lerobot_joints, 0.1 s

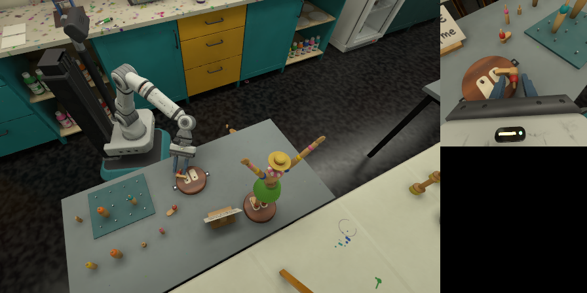R joints 41 19 90 -54 61 -90, 403 -509 760, -25 -72 -65, -95 32 1, 35. Torso joints 55. Base. Camera 525 -1020 1662, 7 57 -82, 99 -11 1
{"j1.pos": 41.2, "j2.pos": 19.1, "j3.pos": 90.0, "j4.pos": -53.7, "j5.pos": 60.9, "j6.pos": -89.5, "grip.pos": 32, "t1.pos": 54.7, "forward.pos": 0.0, "left.pos": 0.0, "turn_left.pos": 0.0}

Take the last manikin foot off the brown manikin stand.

{"j1.pos": 41.2, "j2.pos": 19.1, "j3.pos": 90.0, "j4.pos": -53.7, "j5.pos": 60.9, "j6.pos": -89.5, "grip.pos": 0, "t1.pos": 54.7, "forward.pos": 0.0, "left.pos": 0.0, "turn_left.pos": 0.0}
